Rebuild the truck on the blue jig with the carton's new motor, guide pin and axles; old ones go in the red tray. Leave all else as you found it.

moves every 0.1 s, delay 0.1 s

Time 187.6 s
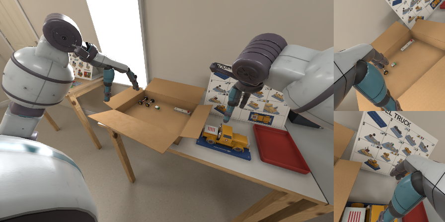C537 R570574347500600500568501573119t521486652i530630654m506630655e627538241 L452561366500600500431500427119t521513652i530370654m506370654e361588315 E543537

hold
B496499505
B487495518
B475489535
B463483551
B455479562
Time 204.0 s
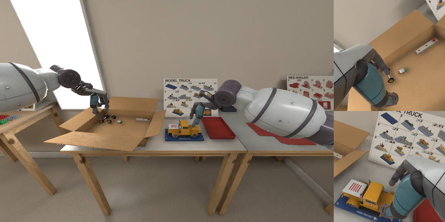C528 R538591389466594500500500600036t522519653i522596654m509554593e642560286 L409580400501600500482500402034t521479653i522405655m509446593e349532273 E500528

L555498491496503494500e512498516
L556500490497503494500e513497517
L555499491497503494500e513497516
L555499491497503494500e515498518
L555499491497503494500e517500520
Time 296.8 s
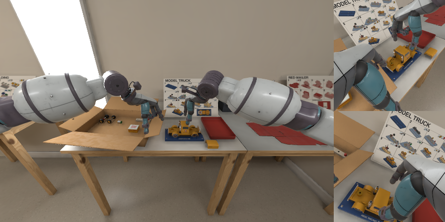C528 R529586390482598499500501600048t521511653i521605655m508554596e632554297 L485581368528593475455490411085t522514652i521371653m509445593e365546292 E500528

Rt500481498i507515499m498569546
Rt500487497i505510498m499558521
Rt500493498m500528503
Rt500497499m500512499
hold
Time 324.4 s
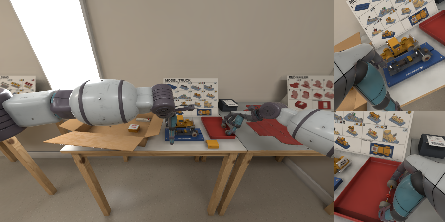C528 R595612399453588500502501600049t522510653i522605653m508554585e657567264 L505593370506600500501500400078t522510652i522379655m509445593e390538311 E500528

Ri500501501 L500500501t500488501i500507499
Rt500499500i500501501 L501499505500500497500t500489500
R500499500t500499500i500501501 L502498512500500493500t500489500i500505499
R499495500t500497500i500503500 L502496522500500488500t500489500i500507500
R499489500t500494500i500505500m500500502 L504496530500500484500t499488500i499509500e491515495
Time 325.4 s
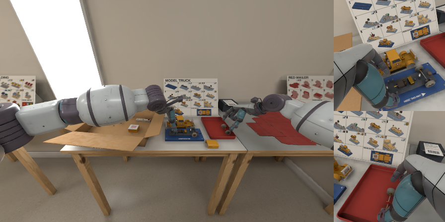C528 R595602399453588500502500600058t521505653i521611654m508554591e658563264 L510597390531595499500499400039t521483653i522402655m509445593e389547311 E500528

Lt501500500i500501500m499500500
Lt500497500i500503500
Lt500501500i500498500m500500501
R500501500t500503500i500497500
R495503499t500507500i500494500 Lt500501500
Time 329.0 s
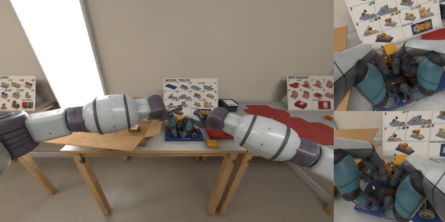C528 R520612389438579499499501600017t524532633i526584635m508554593e638577285 L511606391532595500501500400037t521481653i522403654m509445593e390553311 E500528

Rt500502500i500498500 Lt500498500i500501500
Rt500505500i501495500 Lt500495500i500505500
hold
Ri501495500 Lt500496500i500505500
Ri500495500 Lt500496500i500505500
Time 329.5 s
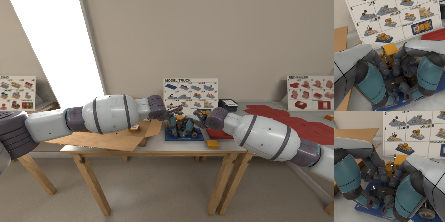C528 R520612389439579499500501600011t524536633i526580635m508555593e638577285 L511606391532595500501500400032t521478653i522407655m509445593e390553311 E500528

Ri500495500
Rt499502500i500495500 Lt500497500i501505500
Rt500503500i500500499 Lt500501500i500501500
Rt500504500i500501500 Lt500491499i501510499m500500498
Rt501502499i501496499m500500499 Lt501481496i502519496m500501496
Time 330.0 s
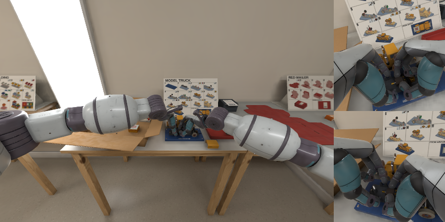C528 R520612389439579499500501600007t524538633i526576636m508555593e638577285 L511606391532595500501500400027t521475653i522410655m509445593e391553311 E500528

Rt501507496i502490496m500500497 Lt502474494i504525493
Rt501512494i502485493m500499496 Lt502476494m500500496
Rt501513493i502485492m500500496 Lt502474494i504526493m500500496
Rt501514494i503485493m500500496 Lm500500496
Rm500500496 Lm500500496
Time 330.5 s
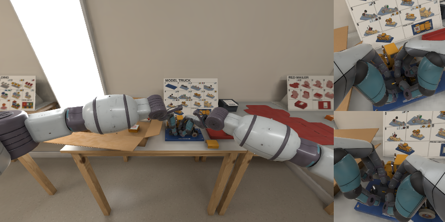C528 R520612389438579499500501600005t524540633i527575635m508554589e638577285 L511606391532595501501500400023t522473653i522413654m509446588e391553311 E500528

Rm500500496 Lm500500496
Rt501512495i502486493m500500496
Rt501514494i502485492m500500496 L501501500m500500496
Rm500500496 L501504500
Rm500500496 L501507500
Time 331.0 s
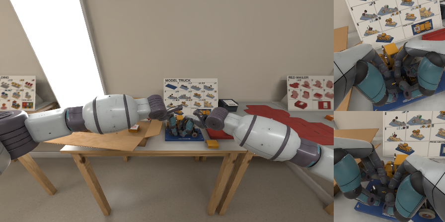C528 R520612389438579499500501600005t524540633i527574636m508555583e638577285 L511606391532595501501500400023t522473653i522413654m509446582e391553311 E500528

R500499500m500501497 Lm500499498
R500497500
R500495500
R500496500
R500497500 L501507500
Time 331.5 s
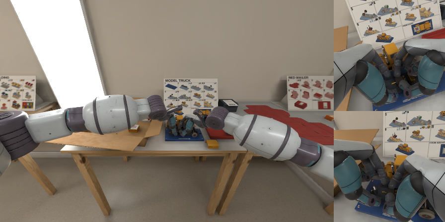C528 R520611389438579499500501600005t524540633i526575636m508556579e638577285 L511606392532595501501500400024t522473653i522413654m509445579e391554311 E500528

Rt502510495i503488493
Rt501506497i501492496m500501499
Rt501505497
Rt501505498i501492496
hold
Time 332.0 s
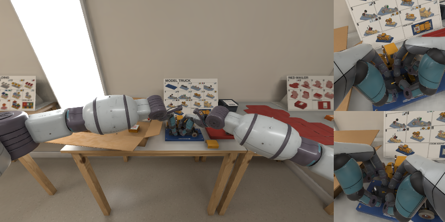C528 R520610389438579499499501600006t524539633i527574636m508556578e639577285 L511606392532595501501500400024t522473653i522413654m509445579e391554311 E500528

R501501502
hold
hold
hold
R501494501
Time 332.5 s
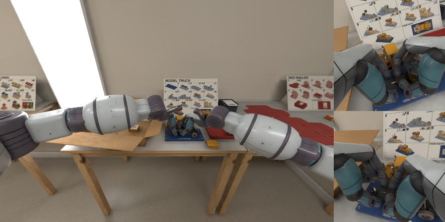C528 R520610390438579499500501600006t524539633i527574636m508556578e638577285 L511606392532595501501500400024t522473653i522413654m509445579e391554311 E500528

R504487503
R515485507
R528488512e510488494
R540493518e513488490
R548498521500501500500e512492489
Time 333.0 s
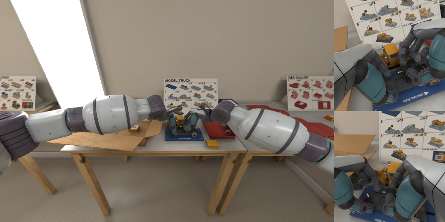C528 R528604393438579499500501600006t524539633i527574636m508556578e641573284 L511606392532595501501500400024t522473653i522413654m509445579e391554311 E500528

R551501523e511495489
R551501523501501501500m500499501e509496491
R550501523t501508497i501491496e507497492
R550501522500501500500t502509496i502490495e505498494
R548501521t502511496i502489494e503499497
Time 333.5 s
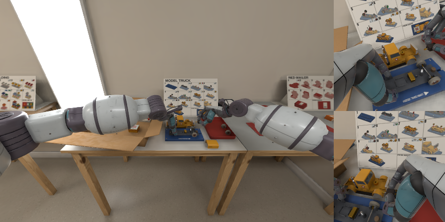C528 R555604405438578500501500600005t524539633i527574636m508556579e646571279 L511606392532595501501500400024t522473653i522413654m509445579e390554311 E500528

R544504519500501500500t502512495i503487493e501501499
R533511515t502514494i503486492e500503499
R519520509t502515494i503485492
R508525504t502516493i502484491
R503525502t502514494i502486492
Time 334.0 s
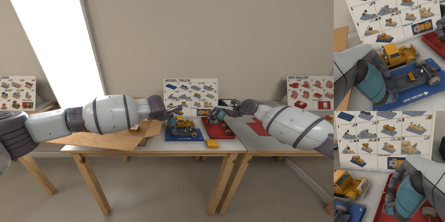C528 R572609412438578501501500600005t524539633i528574636m508556579e646572278 L511606392532595501501500400024t522473653i522413654m509445579e390554311 E500528

R500521501t502510496i502489494m500501499
R500515501t501507498i501492496
R500508501i501492496
hold
Rt501508497i502491496m500499501
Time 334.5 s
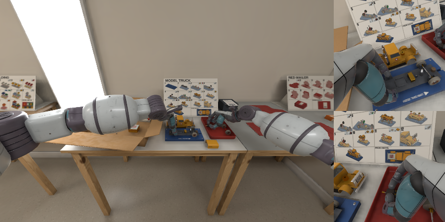C528 R572616412438578501502500600006t524539633i527574636m508556578e645576278 L511606392532595501501500400024t522473653i522413654m509445579e390554311 E500528

Ri501492496
hold
Ri501492496
R500502501
R500503501
hold
Rt501509497i502490495
Rt501511496i502489494
Rt502512495i503488493
Rt501506498i501494497 L501505500t501487498i502513498
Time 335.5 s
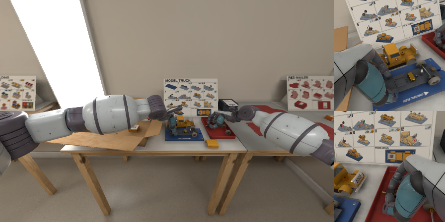C528 R572616412438578501502500600005t524539633i527574636m508555579e645576278 L511606392532595501501500400024t522473653i522413654m509445579e391554311 E500528

R500502501t500499500i499500500 L501502500t500501500i500501500
Ri499501500 L501500500i500499500
Lt500501500
Rt500499500i500501500
Rt500499500i500502500 Lt500501500i500500499
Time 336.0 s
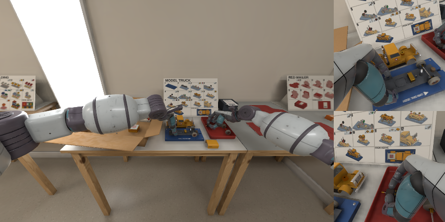C528 R572616412438578501502500600008t525537633i526575636m508555579e645576278 L511606391532595500501500400027t521475653i522410655m509445579e391554311 E500528

R500498500t499495500i499506500m500500501 L500497501t501505500i500496500m500500501
R500493500t500491502i499510499m500499506 L500490501t500506500i499494500m500501507
R500484500t500494500i499507499m500498509 L502480499500501500500e500486501
R500476500t500499500m500498509 L504474497499503500500t500501500i500498500m500500507
R500474500t500503499m500500508 L509476494498506499500m500500508
R500480500i500499500e502489501 L515486491496511498500t500499500
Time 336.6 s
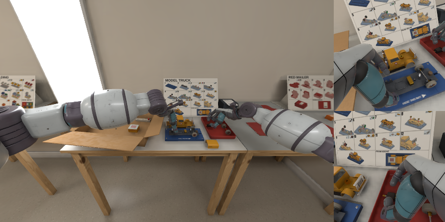C528 R572611412438578501502500600019t524530634i525584635m508553587e646573278 L512599391532595499499500400035t522480653i521404655m509446586e391549311 E500528

R500490500m500501503 L519495489494515497500m500500505
Rt500501500 L521498488494516496500
Rm500500501 L518500489495513496500
L512500492496509497500
L507499495498505498500
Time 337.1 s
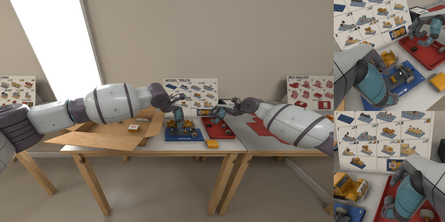C528 R572605412438578501502500600016t524533633i526583635m508554592e646571278 L520595385534593485477492403034t522479653i522405655m509446592e394550313 E500528

hold
L501500500500501499500
hold
hold
hold
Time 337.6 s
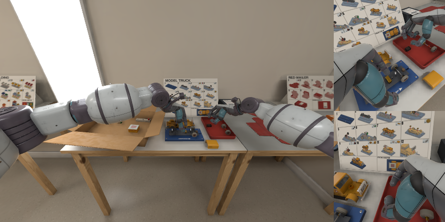C528 R572605412438578501502500600015t524533633i526583635m508554593e646571278 L523595383536591480470491405034t522479653i522405655m509446593e395551313 E500528

hold
R500498499
hold
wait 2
R500493500t500498500i500502500
R498486499500500499500t500494500i499506500
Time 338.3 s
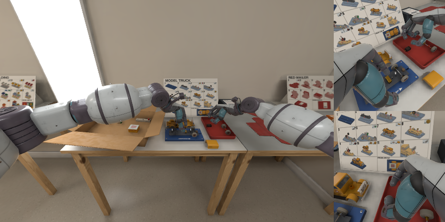C528 R572605412438578501502500600015t524533633i526583635m508554593e647571278 L523595383536591480470491405034t522479653i522405655m509446593e394551313 E500528

R491480493500500498500t500491501i499509500
R481480486500500496500t499489505i498510505
R469486478500499494500t496489511i498507509
R459494471500499492500t496490515i497510515e502489501
R454499468499499491500t499492513i498511514e500490503
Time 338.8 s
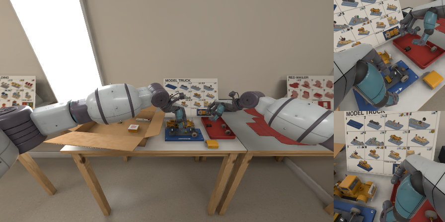C528 R564596406442582501502500600033t523521639i523595640m508554593e648567278 L523595383536591480470491405034t522479653i522405655m509446593e394551313 E500528

R455498469500499491500t502491509i499510509e497493506
R460501472499499492500i500507504e494496509
R468504477499499493500
R481507487t500497500
R493509495
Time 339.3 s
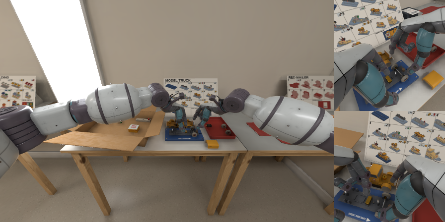C528 R543597391455589500501500600052t523509653i521609655m508554593e647563280 L523595383536591480470491405034t522479653i522405655m509446593e395551313 E500528

R499507499t498498500
Rt499499500
R500501500
hold
R500501500 L499502500
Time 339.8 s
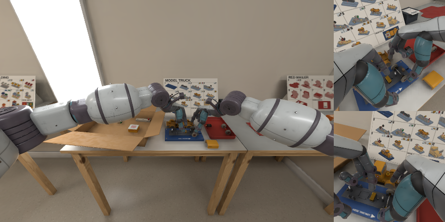C528 R541599390456590500500500600055t521507653i521609655m508554593e646564281 L523595383536591480470491405034t522479653i522405655m509446593e394551313 E500528

R500505500 L499508500
R500511500 L499514499e499504499
R500517500 L500518499e499505499
R500518501 L500518500500499500500
R500517500 L500516500
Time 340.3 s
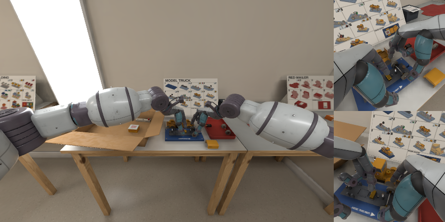C528 R541604390456590499500501600055t522507653i521609655m508554593e646566280 L523600383536591480470491405034t522479653i522405655m509446593e394552313 E500528

R500513500 L500510500
R500507500
L500505499i499499500
L500505500
hold
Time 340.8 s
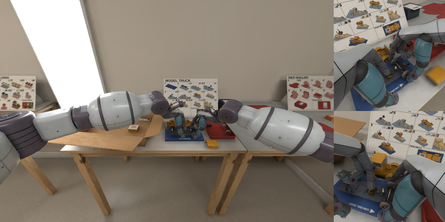C528 R541609390456590500500500600055t522507653i521609655m508554593e646569280 L523603383536591481471491405034t522479653i522405654m509446593e394555313 E500528

Rt500503500i500499500
Rt500505500i500495500
Rt500506498 Li499498501
Rt500506496i500495499
Rt500506493i500495495
Rt500503497i500495492
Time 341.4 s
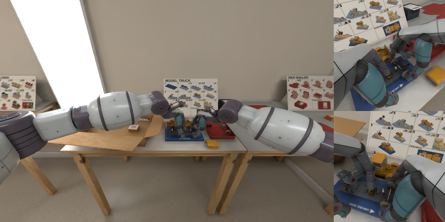C528 R541609390456590500500500600045t522513650i521603654m508554593e646569280 L523603383536591481471492405033t522479653i522406655m509446593e394555313 E500528

R500501501t500498504i501496492 Li499497500
Rt499500506i500499503
Rt500503504i500499506m500500497
Ri500498504m500499496
Rt500505498i500496498 Li498497500
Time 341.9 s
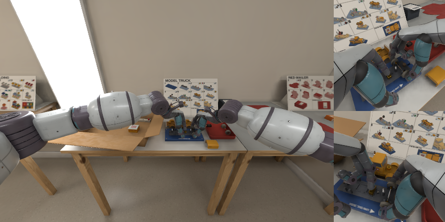C528 R541609390456590500500500600044t521513653i521601653m508554591e646569280 L523603383536591481471492405033t522479653i522406655m509446593e394555313 E500528

Rm500500496
hold
Rm500500497 Li499496500
Rt501503499m500501497
hold
R501500502
